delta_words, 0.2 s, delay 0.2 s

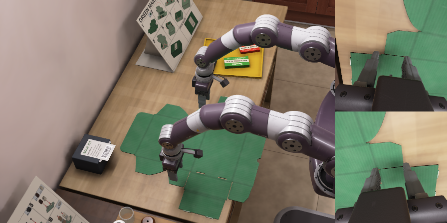R 43 1411 1296, -2 100 -8, 33 8 94, 46. L -75 1406 959, 3 100 8, 33 -8 94, 46. Base. Camera 1489, -6 75 66, 100 7 0

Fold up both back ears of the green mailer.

R right 1 down 10 away 1 L right 1 down 9 away 1 B500500500
